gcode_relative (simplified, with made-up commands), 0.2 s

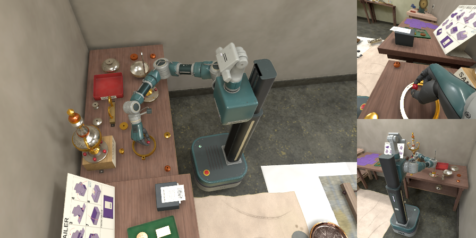R 506 64 809, -40 15 -90, 34 94 0, 4, tips 14 34 124, 15 62 125, 7 45 63, -10 43 56, -22 42 51. Base. Camera 458 756 2165, -9 -51 -86, -98 18 0

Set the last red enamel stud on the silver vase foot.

G91 G1 X0.1 Y-20.6 Z13.9 A-3.7 B-10.0 C-0.8 S0.0
